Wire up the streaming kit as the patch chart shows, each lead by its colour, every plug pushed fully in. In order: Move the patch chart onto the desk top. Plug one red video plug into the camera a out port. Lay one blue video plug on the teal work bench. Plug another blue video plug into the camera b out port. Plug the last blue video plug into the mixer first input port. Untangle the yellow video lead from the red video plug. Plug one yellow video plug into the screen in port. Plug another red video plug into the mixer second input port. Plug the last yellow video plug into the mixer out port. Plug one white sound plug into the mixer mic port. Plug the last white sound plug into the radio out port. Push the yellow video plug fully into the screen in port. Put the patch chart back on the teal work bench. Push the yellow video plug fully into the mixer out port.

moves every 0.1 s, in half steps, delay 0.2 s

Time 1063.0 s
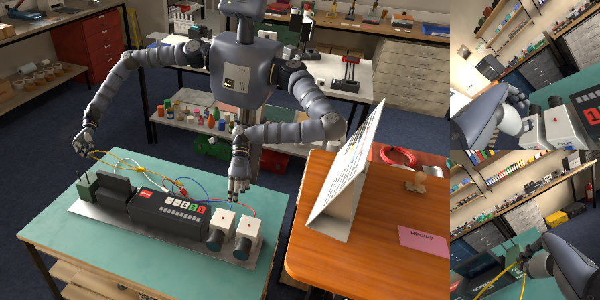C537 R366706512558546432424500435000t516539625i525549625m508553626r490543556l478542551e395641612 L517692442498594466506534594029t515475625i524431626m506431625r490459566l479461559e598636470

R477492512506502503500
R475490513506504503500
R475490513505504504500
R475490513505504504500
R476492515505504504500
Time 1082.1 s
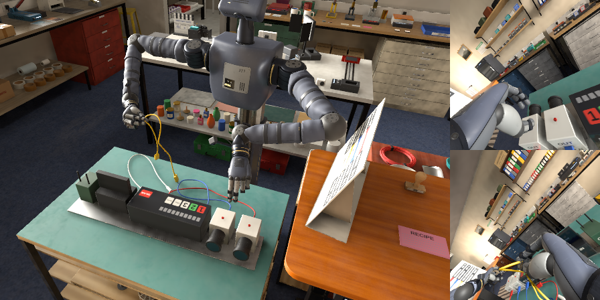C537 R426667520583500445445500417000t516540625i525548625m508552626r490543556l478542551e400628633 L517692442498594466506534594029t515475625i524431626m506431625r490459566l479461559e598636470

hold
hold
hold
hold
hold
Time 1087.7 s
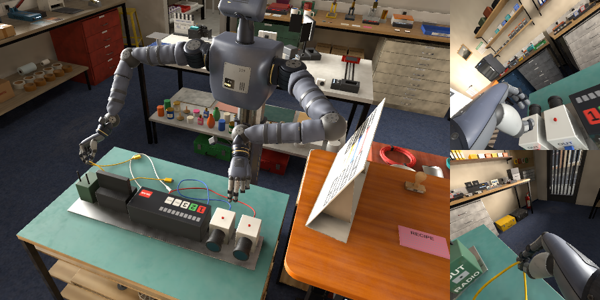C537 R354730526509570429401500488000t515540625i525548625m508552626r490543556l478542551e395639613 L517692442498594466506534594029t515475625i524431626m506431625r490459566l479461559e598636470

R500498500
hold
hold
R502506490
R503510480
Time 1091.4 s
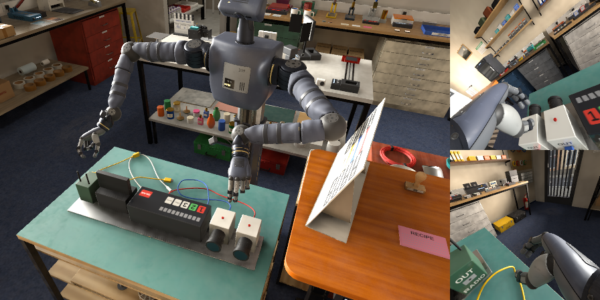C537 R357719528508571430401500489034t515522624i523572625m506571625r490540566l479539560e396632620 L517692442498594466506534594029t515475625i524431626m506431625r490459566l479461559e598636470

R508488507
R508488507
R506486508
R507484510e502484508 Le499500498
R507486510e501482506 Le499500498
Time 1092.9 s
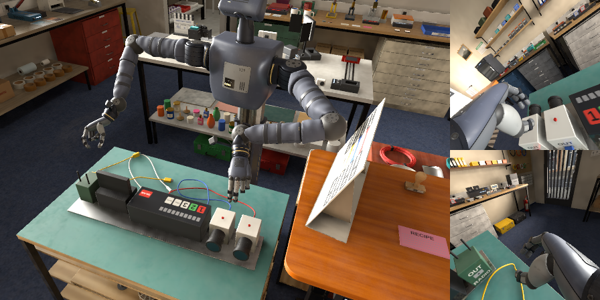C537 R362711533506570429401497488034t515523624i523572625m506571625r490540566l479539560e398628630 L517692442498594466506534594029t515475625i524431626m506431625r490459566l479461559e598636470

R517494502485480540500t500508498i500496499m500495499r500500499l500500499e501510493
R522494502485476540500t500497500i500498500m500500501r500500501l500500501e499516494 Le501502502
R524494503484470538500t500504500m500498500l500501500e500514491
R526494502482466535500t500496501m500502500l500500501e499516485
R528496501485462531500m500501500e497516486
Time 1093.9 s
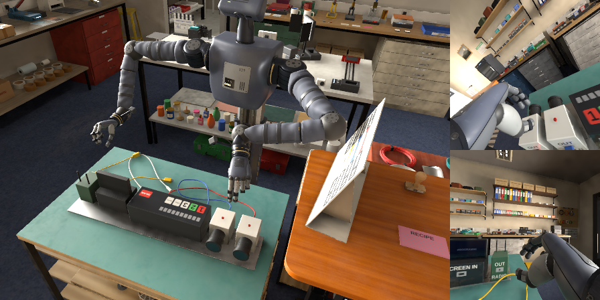C537 R374708534510552415440435453027t515526624i523568625m506568625r490540566l478539560e397634625 L517692442498594466506534594029t515475625i524431626m506431625r490459566l479461559e598636470

R532504508503452514500
R530506509507450512500
R528508510513452511500
R529510512517454511500
R527510513519454510500
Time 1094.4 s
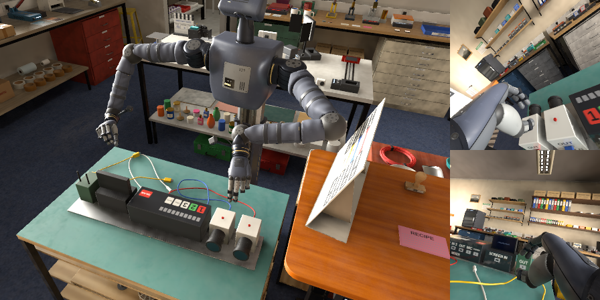C537 R383709537536555425473429435027t515526624i523568625m506568625r490540566l478539560e396636620 L517692442498594466506534594029t515475625i524431626m506431625r490459566l479461559e598636470

R527512513524454510500e496502484
R525512514526456511500e498500488
R523512517529460512500
R523512517532462510500
R520512516535464511500
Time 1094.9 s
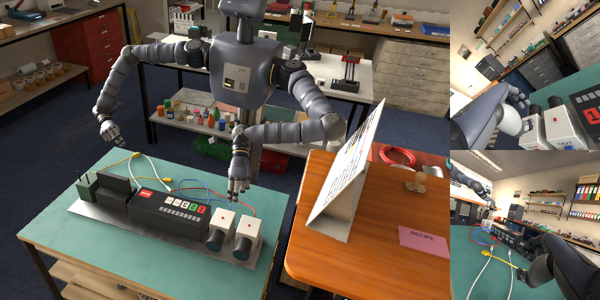C537 R392713541557571458512442420027t515526624i523568625m506568625r490540566l478539560e395636615 L517692442498594466506534594029t515475625i524431626m506431625r490459566l479461559e598636470

R518512517537466514500
R517514518538468516500e496492480
R514516518538470516500e498498479
R514520518535474515500e497500472
R511534512526480511500e497506461
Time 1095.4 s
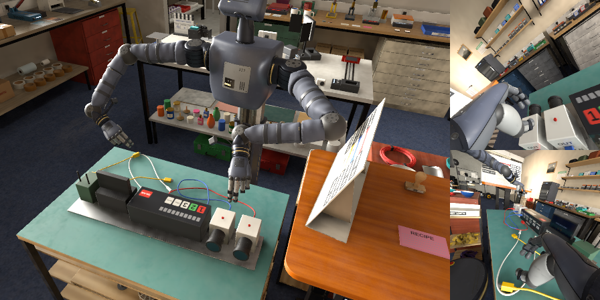C537 R398717548554584508549476416027t515526624i523568625m506568625r490540566l478539560e394633610 L517692442498594466506534594029t515475625i524431626m506431625r490459566l479461559e598636470

R506548508519486506500e501520459
R503552505511492503500e503526462
R501544502
R501526502
hold
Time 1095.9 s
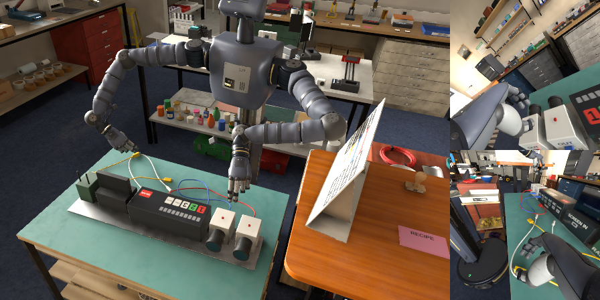C537 R400727552543583535564500423027t515526624i523568625m506568625r490540566l478539560e393637600 L517692442498594466506534594029t515475625i524431626m506431625r490459566l479461559e598636470

hold
hold
R500516500
R500532500
R500534500500498500500
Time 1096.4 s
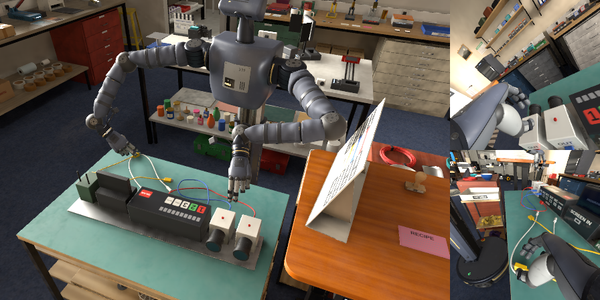C537 R400731553543583535564500423027t515526624i523568625m506568625r490540566l478539560e394638598 L517692442498594466506534594029t515475625i524431626m506431625r490459566l479461559e598636470

R499528498
R500516500
hold
hold
hold
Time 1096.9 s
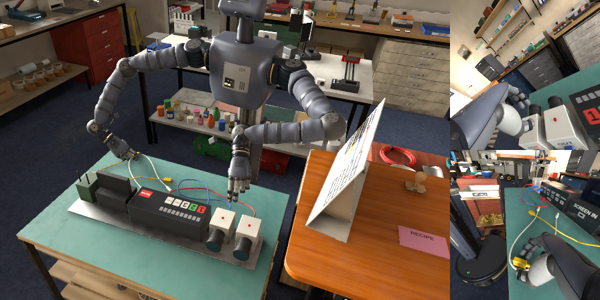C537 R400738552543583535564500423027t515526624i523568625m506568625r490540566l478539560e395644594 L517692442498594466506534594029t515475625i524431626m506431625r490459566l479461559e598636470

Rt500504500i500496500m500496500 L477500503500506500500t500494500i500506500m500505500
R500502500 L454500507502512499500
Rt500504500i500496500m500496500 L430500510502518499500
Rt500504500i500496500m500496500 L412500513502524499500t500497499
Ri500496500m500496500 L402500516502526499500t501490497i499505498m500504498r500500498l500500499
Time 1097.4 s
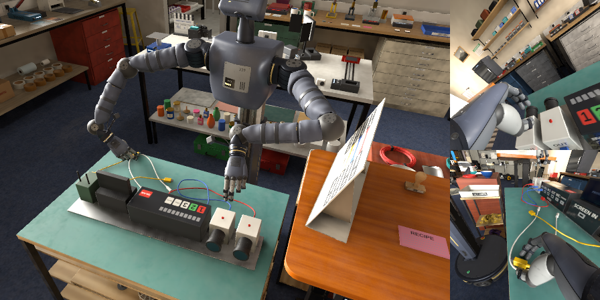C537 R400738552542583535564500423022t515528624i523565625m506566625r490540566l478539560e395644594 L512692442496594467511534594021t515471625i524436626m506435625r490459566l479461559e594636469

Rt499503500i500496500m500496500 L400498517502526499500t500499500i500501500m500501500r500501500l500500501
Rt499503500i500495500m500496500 L400500522502526499500t500502500
Rt500504500i500496500m500496500 L401500526500526500500t500505501m500499501r500500501l500500501
Rt500504500i500495500m500495500 L401500528500528500500t500503501i500499500
Rt500499500i500500499m500495500 L402500530501528502500
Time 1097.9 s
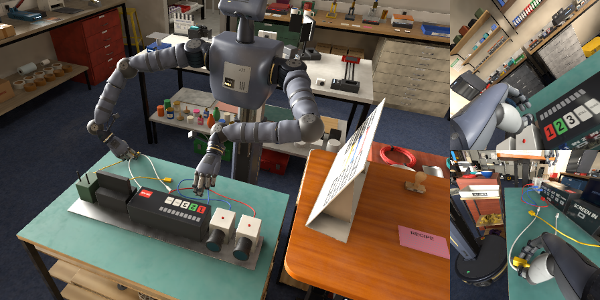C537 R400738552542583535564500423013t515532624i523560625m507562625r490540566l478539560e395644594 L489692447491595470531532590011t515465623i523439625m506438624r490460565l479461559e576637467

Rt500501500i500499500m499500500 L404500533499526503500
R499498503t501511496i499495498m499497498r500500499l501500499 L405500535499526503500
R499480503t503522492i498490497m499493496r500500497l501500497 L405500539499526503500
R500456500498502501500t503524490i498488495m499490495 L408500540499526503500
R501442493497508499500t502518493i498490496m499492496r500500497 L413504540497524504500
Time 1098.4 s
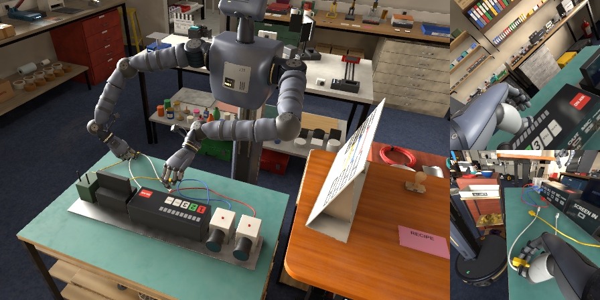C537 R400738552542583535564500423009t515534624i524558626m506558625r490540566l479539560e395643594 L458692456482595474554532578017t515469625i524438625m506437625r490460566l479461560e558637469

R501442486493518495500t502517494r500500497l501500497 L423514539497522504500
R503460476488530490500 L443536528499518503500
R502480470484540488500t503518493i498489496m500491496r500500497 L464558517499512503500
R502488465483544489500r500500497l500500498 L483570507
R503490462481546490500l500500498 L496570502500500500500
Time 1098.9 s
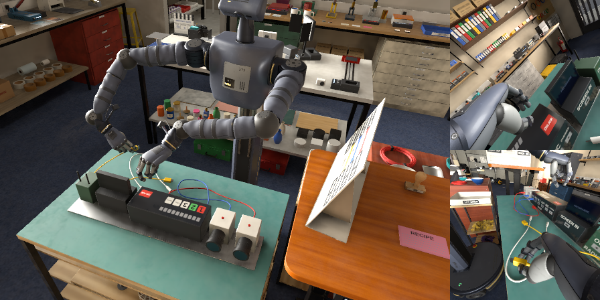C537 R400725549549584524553493416007t515536624i523557625m506558625r490540561l479539555e394636604 L436696467475594477569534564017t515469625i524438625m506437625r490460566l479461560e542640475

R503492464482546487500t502519493r500501497 L503552501e488522511
R503492467484546486500t502521492i498488495m499491496l500501498 L503534501e489500506
R502492470487548484500t503524491i497487495m499489495 L502520499e492492502
R502494470489548483500t503525490r499501499 L502516499e494490501
R502496470493546483500i497486495r499501499l500501499 L502518499e490490503
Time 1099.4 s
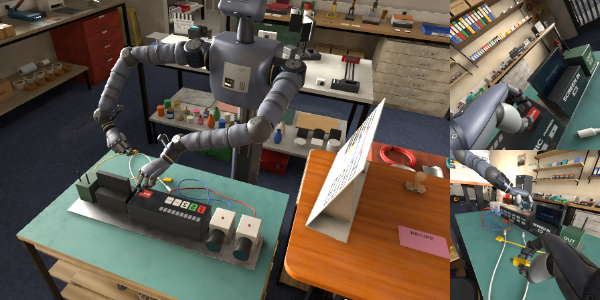C537 R401722538561578487512475404007t515536624i524557625m506558625r491540557l479539552e395637614 L434712468475594477570534562017t515469625i524438625m506437625r490460566l479461560e538647479

R498496471495544482500i498486494r499502499 L501522497e493494504
R497496472498544479500t503521492i498487495m500490496 Lt500504501e495502503
R497498472500544475500t503519493i498489495m500491496l500501500 Lt500506501
R495498473502544474500t503517494i498490496m500492496 Lt500507502
R493498474506544474500 Lt500509502
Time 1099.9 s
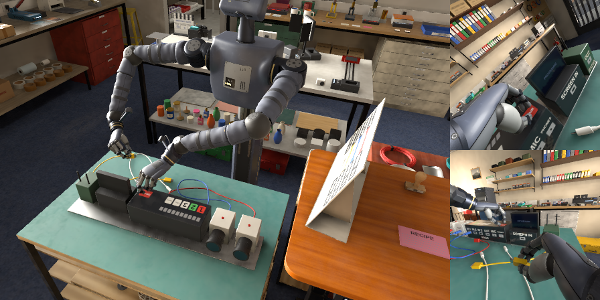C537 R401720529561566455465471411006t514536624i524556625m506558625r490542556l478541551e396638619 L434713468474594477570535562011t515464623i524438625m506437625r490460566l479461560e536644479

R496498475507542471500 Lt500510503
R497498477508538468500t502519493 Lt500511503
R498500479510536468500t502518493 Lt500512503
R498500479513536468500 Lt500513503
R500500479513534466500e498496496 Lt500513503
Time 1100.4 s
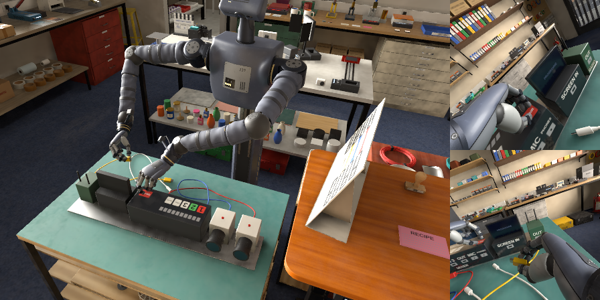C537 R400718522555553435428490431007t514535624i524556625m507558625r490543556l478542551e397639622 L434713468474594477570534562011t515464623i524438625m506437625r490460566l479461560e536644479

R501500481514532463500 Lt500514503
R499500482516530462500 Lt500515503
R500502484517526459500 Lt500516503
R502502483516524457500 Lt499516503
R505502484516522457500 Lt499517503
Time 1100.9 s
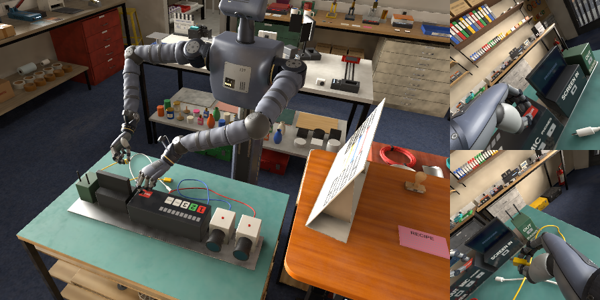C537 R401718517549544425413524458007t514536624i524556625m507558625r490543556l478542551e397639621 L434713468474594477570535562012t516465623i524438625m506437625r490460566l479461560e536644479

R506502486516518462500t503519493i497489496 Lt499517503
R505502488513514466500t503517494i497490496 Lt499518503
R505500488513512466500 L502520499t499519503
R506500486513510461500
R505500484515510456500t504519493i498489495 Lt499519503
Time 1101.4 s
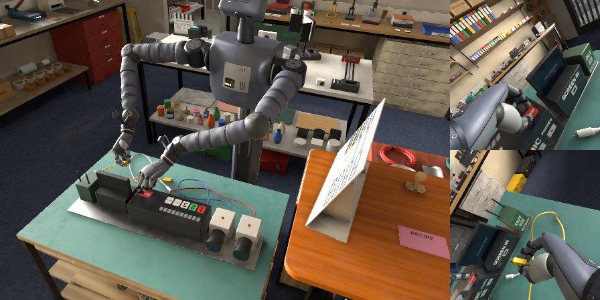C537 R403717513550536421423560479007t514536624i523557625m507558625r490543556l478542551e395635616 L433713468474594477570535562013t516466623i524438625m506437625r490460566l479461560e536644479

R509500486516508453500t503517494i499490496 Lt499520503
R510498485516506453500t503518494
R512500484515502451500t503517494 Lt498521503
R513502486512500450500
R513502486512502450500t503518494 Lt498521503
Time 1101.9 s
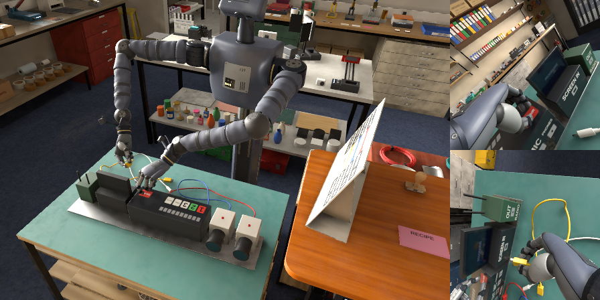C537 R406716510556524421453588494007t514535624i524556625m507558625r490543556l478542551e393626605 L433713468474594477570535562014t516467624i524438625m506437625r490460566l479461560e536644479

R512502484510502456500 Lt498522503
R508510482507500467500i497490496
R503522480506500477500t503519493i497489496
R497530477504500486500i498491497 Lt498523502
R495534473501500493500
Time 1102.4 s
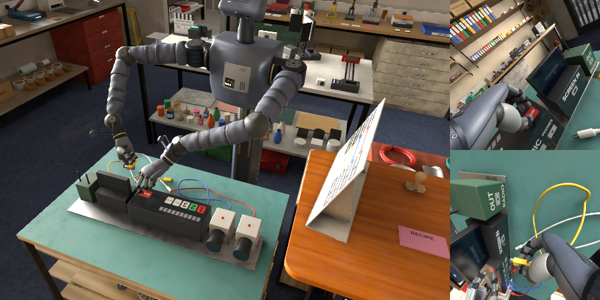C537 R410716506562507422494600504007t514535624i524556625m507558625r490543556l478542551e393635602 L433712468474594477570535562015t515467625i524438625m506437625r490460566l479461560e536643479

R490540469
R488546470502500499500
R491544471e515546469
R494534476500500500500e515540481
R495520487
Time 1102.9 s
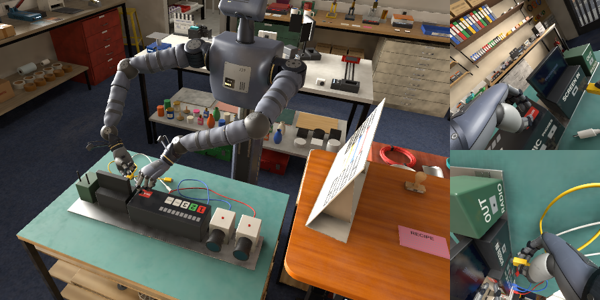C537 R408724500562503422501600505007t514536624i524557625m507558625r490543556l478542551e395646593 L433712468474594477570535562015t515467625i524438625m506437625r490460566l479461560e536643479

Lt497523501
hold
hold
hold
hold
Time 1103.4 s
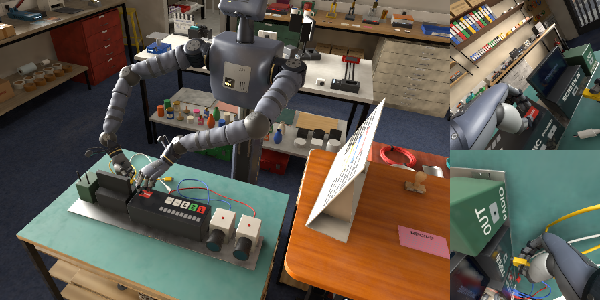C537 R407730496563503422502600505007t514536624i524557625m507558625r490543556l478542551e398652590 L433713467474594477570535562015t515468624i524438625m506437625r490460566l479461560e536643479

R498502496
hold
hold
R497500495505500502500 Lt497522503
R498498492511502503500t503522491i498488495m499490495
R497498490511502503500t503523491m499489495e498494496
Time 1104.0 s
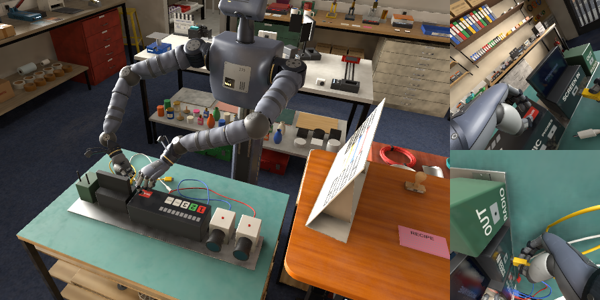C537 R407730496562504422501600506007t514536624i524557625m507558625r490543556l478542551e398652590 L433713467474594477570535562016t515468623i524438625m506437625r490460566l479461560e536644479

R497500490
R496502493503500501500 Lt497522502
hold
R499502498
hold
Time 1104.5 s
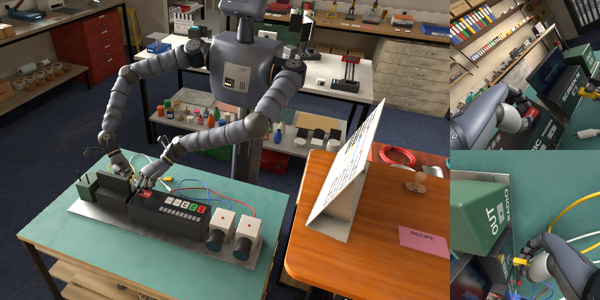C537 R406730494562510422499599512006t514536624i524556625m506558625r490543556l478542551e397650589 L433713468474594477570535562015t515468624i524438625m506437625r490460566l479461560e536644479

hold
hold
hold
Lt498521503
hold
hold
hold
hold
hold
hold
hold
Lt498522502
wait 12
Lt497522503
hold
hold
hold
hold
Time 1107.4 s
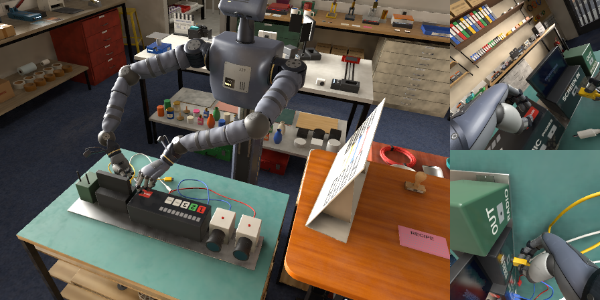C537 R406730494562510422499599512006t514536624i524556625m506558625r490543556l478542551e397650589 L433712468474594477570535562015t515467624i524438625m506437625r490460566l479461560e536643479

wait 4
Lt497522501
hold
hold
R498502496501498497500
R499502494503496496500
R498502492e504510495
R497502490e504512500 Lt498522503
R496502488e504510495
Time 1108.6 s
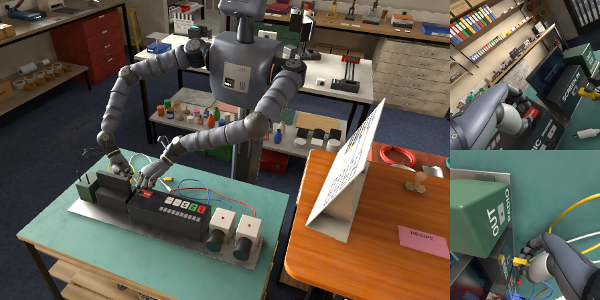C537 R406730494563509423501599513006t514536624i524556625m506558625r490543556l478542551e398651587 L433713468474594477570535562015t515468623i524438625m506437625r490460566l479461560e536644479

R495500487e504508495
Rt504525490i497488495m499488495 Lt497521503
Rt505528488i497486495m499487494
Rt506531486i497485494m499485493
Rt506532485i497483493m499484492 Lt498522503
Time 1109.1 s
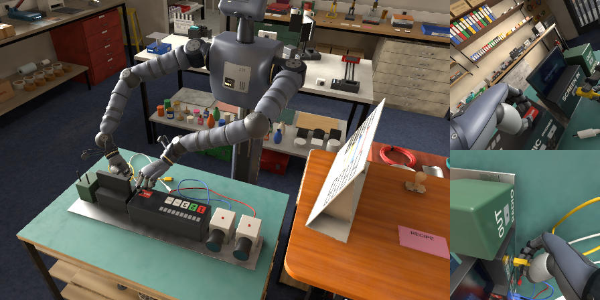C537 R406730492564510423501599513006t513536624i524556625m506558625r490543556l478542551e398653587 L433713468474594477570535562015t515468623i524438625m506437625r490460566l479461560e536644479

hold
R498498488503502496500t506533484
R497498486503504494500
R495496482
R495494478e505510493
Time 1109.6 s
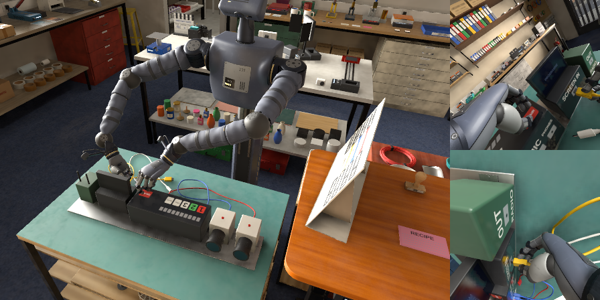C537 R406730492563510423502599514005t513536624i526555625m507558625r490543556l478542551e399653587 L433713468474594477570535562015t515467624i524438625m506437625r490460566l479461560e536644479

R494494476e506512494
R494492472e506508490 Lt499522502
R493492470e505506488
R494490467e505508488
R493490465e506508486
